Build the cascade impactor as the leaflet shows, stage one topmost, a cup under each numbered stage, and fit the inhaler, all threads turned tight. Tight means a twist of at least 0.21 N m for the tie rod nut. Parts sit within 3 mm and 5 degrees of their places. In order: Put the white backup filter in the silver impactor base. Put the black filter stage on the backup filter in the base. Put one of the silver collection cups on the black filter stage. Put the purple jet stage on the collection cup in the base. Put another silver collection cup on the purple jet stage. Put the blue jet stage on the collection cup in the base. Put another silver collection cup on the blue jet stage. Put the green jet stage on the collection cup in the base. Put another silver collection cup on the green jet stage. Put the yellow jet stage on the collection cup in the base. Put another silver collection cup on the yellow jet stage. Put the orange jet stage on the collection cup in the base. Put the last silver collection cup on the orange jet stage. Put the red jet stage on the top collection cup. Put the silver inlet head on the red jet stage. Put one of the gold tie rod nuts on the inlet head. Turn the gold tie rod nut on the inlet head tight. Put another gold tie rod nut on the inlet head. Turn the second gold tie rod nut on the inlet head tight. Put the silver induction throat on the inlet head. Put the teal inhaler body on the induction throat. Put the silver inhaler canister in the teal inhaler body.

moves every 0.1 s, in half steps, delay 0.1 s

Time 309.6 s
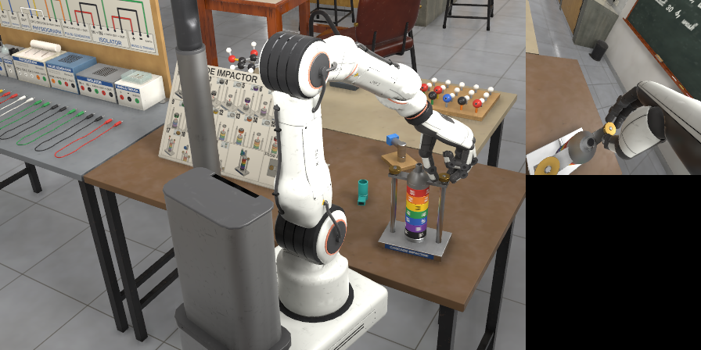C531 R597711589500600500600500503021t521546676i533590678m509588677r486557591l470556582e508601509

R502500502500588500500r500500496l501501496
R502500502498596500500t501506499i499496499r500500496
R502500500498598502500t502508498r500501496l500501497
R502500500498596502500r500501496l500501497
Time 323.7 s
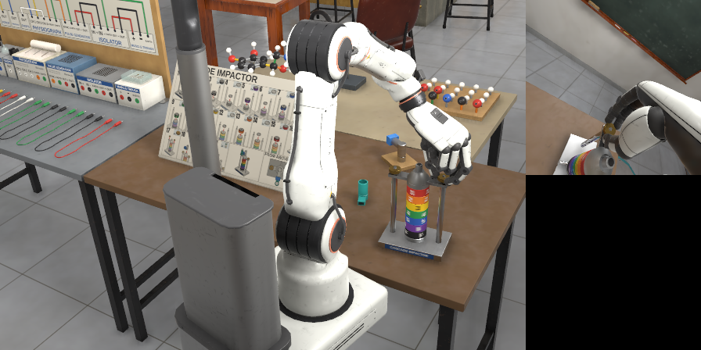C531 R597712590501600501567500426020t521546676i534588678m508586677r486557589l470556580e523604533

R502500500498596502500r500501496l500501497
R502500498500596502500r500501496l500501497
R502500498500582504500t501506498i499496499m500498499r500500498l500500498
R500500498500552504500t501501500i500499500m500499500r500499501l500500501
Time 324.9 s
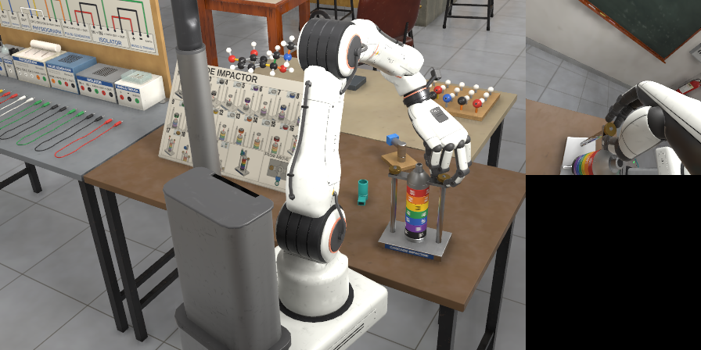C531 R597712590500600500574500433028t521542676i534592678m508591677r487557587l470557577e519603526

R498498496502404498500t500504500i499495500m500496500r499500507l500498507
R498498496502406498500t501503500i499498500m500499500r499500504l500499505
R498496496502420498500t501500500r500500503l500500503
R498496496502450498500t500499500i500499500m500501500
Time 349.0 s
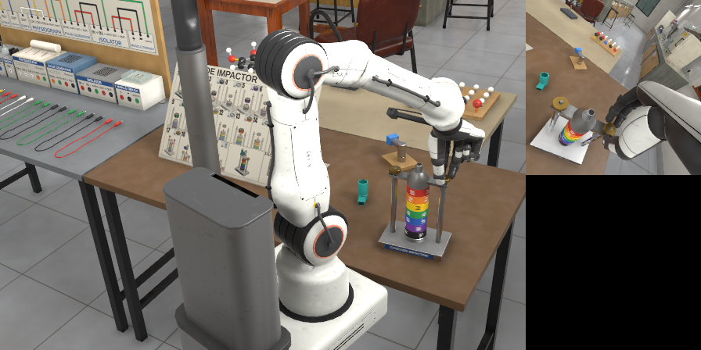C531 R597712589500600499547501588025t521545676i534591678m509591677r486558584l469558575e508601511

R500500500502444500500
R500500498500440502500t501498501m500502501r500499510l501498509
R502500498500440504500t501502499m500500501
R502502498500444504500t501507498i499498499m500498499r499500504l501499504
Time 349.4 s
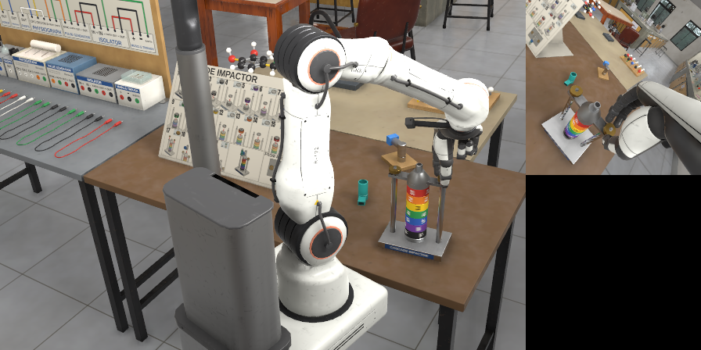C531 R598712589501600500500500600026t521543677i534591678m509592678r486557591l470556582e519602516

R502504498500446502500t500499500i500499500m500499500r499500502l500500502
R500502500500448502500
R500502500498466504500t499496501i500500501
R500502498498488504500
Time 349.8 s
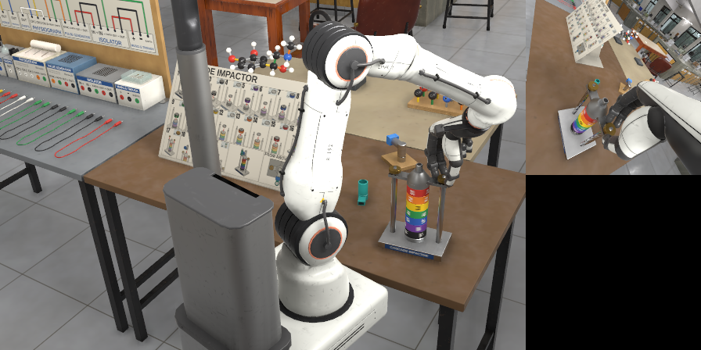C531 R598712589501600501467500594026t521543676i534590678m509591678r486557593l470556584e529603521

Rt500499500
Rt500502500i500498500m500498500
Rt500505500i500495500m500495500
R498500498i500495500
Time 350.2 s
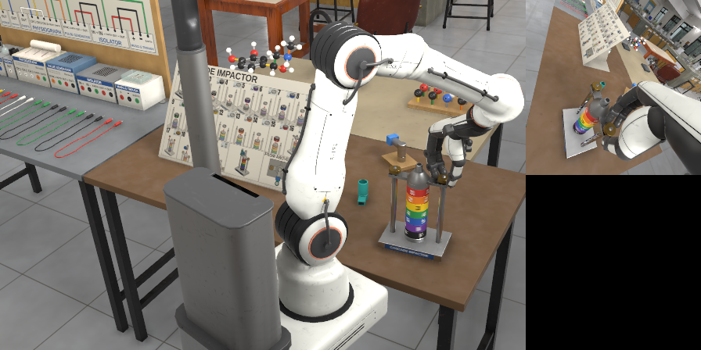C531 R598712589500600500465500594025t521543677i534590678m509590678r485557593l470556584e530604521

Rt500505500i500499500m500501500
Rt501511497i499494498m500495498r500500499l501500499
Rt502524492i498488496m499489495r500500496l501500496
Rt503532488i497483494m499483493
Rt503530488r500500496l501501496
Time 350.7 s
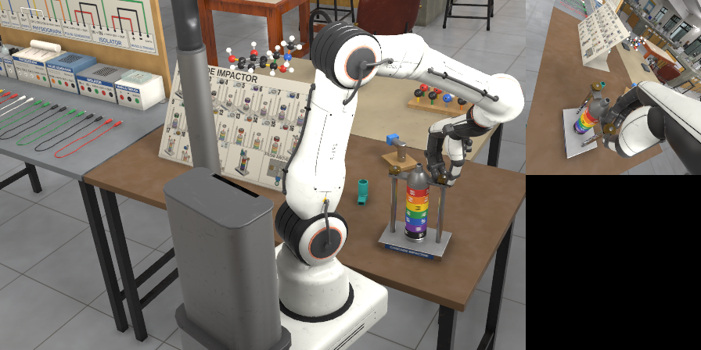C531 R598712589499600500465500594019t521547676i534587678m509587678r486557591l470556582e530604521

Rt503530489i497483495r500501496l501501496
Rr500501496
Rr500501496l500501497
R498500498500502498500t503527490i498485495m500487495r500501496l500501497
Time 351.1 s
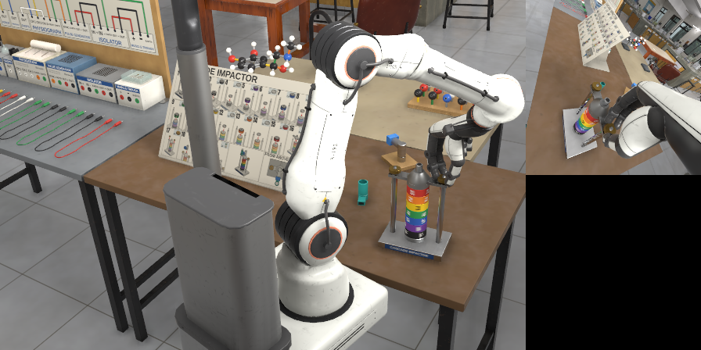C531 R598712589499600500465500594018t521547676i534586678m508586677r486557586l470557578e530604521

R498500498500526498500t502526491i498487495m500488495r500501496l500501497
R498500498498552500500t502524492m500489496r500501496l500501497
R498500498498564500500t503523492i497488496r500501497l500501497
R498500498500566498500t506522493i497489497r500502498l500501498
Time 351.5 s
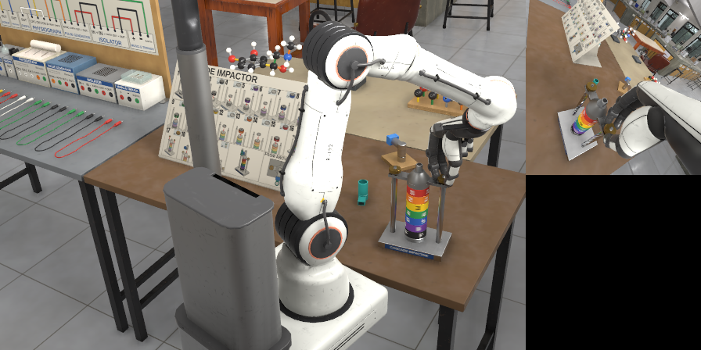C531 R597713589498600499497501600017t517548676i535585678m509587678r486558581l469559573e521602518

R500500498500568496500t508522493i497490497
R500500498500564496500t510521493r499502499
R502498498500542496500t511520494i497491497m499488495r499502499
R502498498
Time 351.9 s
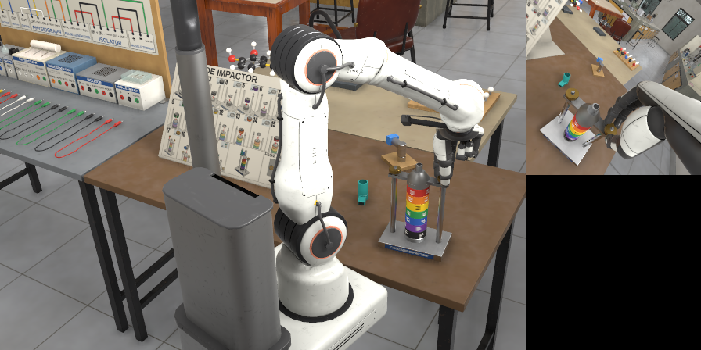C531 R597712589499600500537500593017t516548676i535585678m509588678r486560580l469559572e509601512

R502498498500504498500t511519494
Rm500489495
hold
R504498498498514500500t511521494m500488495
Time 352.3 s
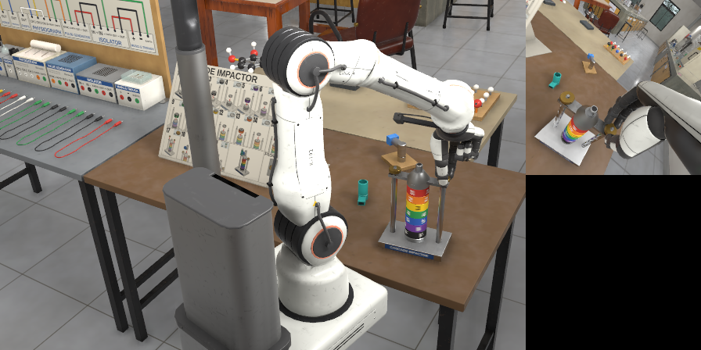C531 R597712589500600501540499592018t517547676i534585678m509588678r486561579l469559572e509601511

R504500498498532500500t511522493i497489496
R502500496498540500500t512523493m499487495
R502500496500540498500
R504500498500530498500
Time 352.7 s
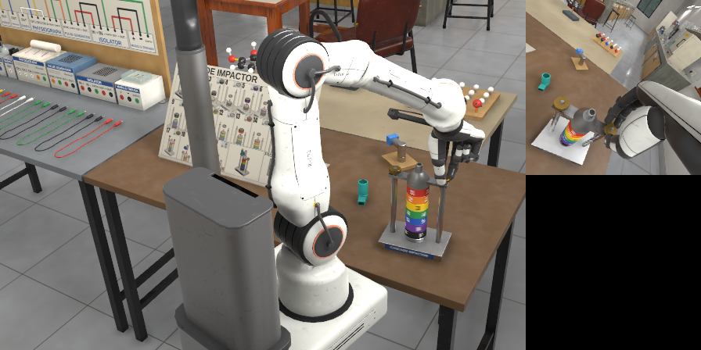C531 R597712589499600500559500581018t518547676i535585678m509588678r486561579l469559572e505602509

Rt513524493i497488496
Rt512524492m500489495
hold
R498500500
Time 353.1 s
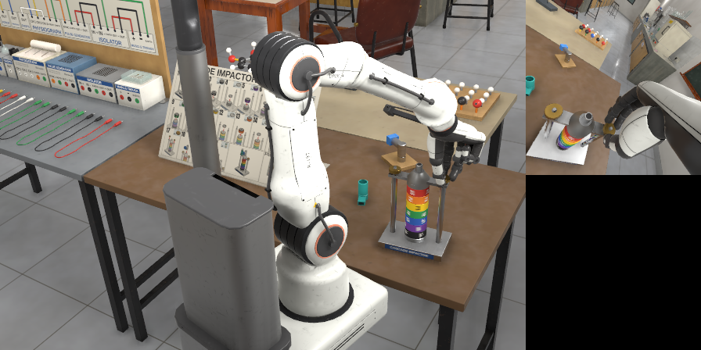C531 R598712589500600501566500575018t519546676i534587678m509586677r486561579l469559572e504602508

R498500500498508500500t511523492m499491496
R498500500498520500500
R498500500500528500500
R498500500500530502500t512525492i497486495
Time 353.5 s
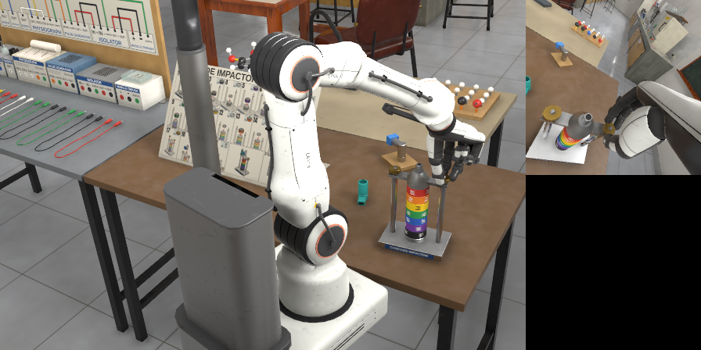C531 R598712589500600500573500568018t519546676i535587678m508584677r486561579l469559572e503602507

R498500502500530500500t512526491i496485495
R498500502498530500500
R498498502498518500500
Rt505526491i497484494m501490496
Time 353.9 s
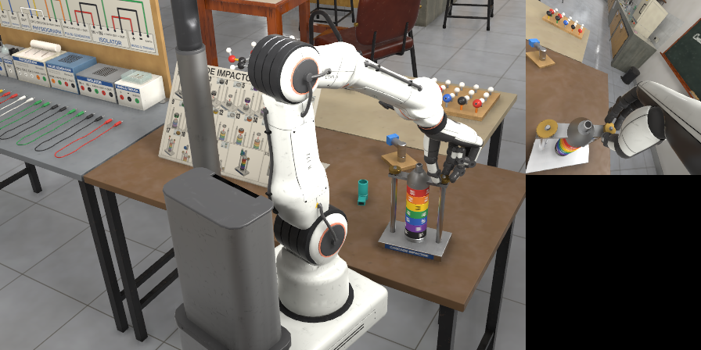C531 R597712589500600501586500552017t526547676i534586678m508585677r486561579l469559572e503602506

R502500498500502500500t504528490
Ri497483494
R500498500t503528490
Rt502523493i497487496m500491497
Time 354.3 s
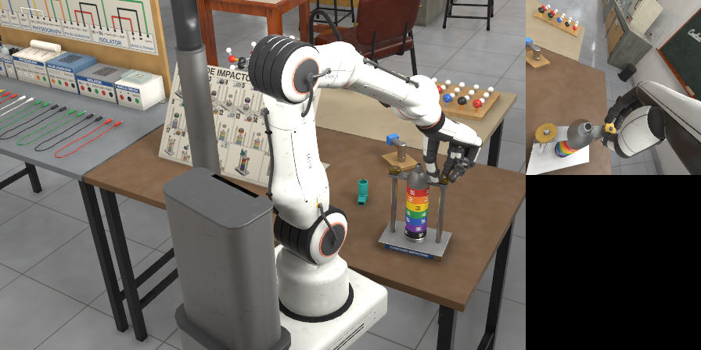C531 R597712589500600501586500551017t526547676i534586678m508585677r486561579l469559572e503602506

Rt501509498i499495499m500497499
R500496500t500499500i500501500m500501500
Rt500499500i500501500
R500496500t500498500i500502500m500502500
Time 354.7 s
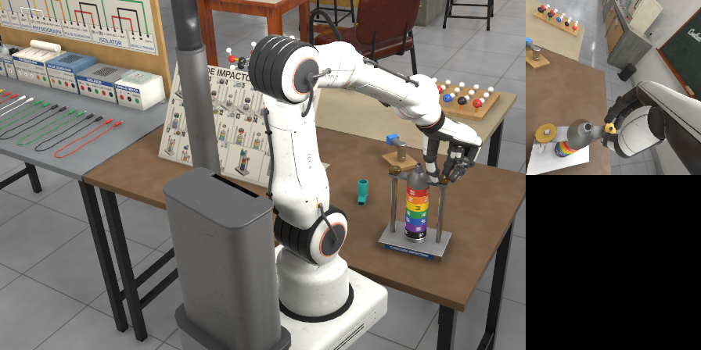C531 R597712589500600501586500551021t525545677i535588678m508587677r486561579l469559572e503602505

Rt501499500i500502500m500502500
R500498498t501497499i500504499m500504499
Rt501497499
Rt500498500r500500501l500500501
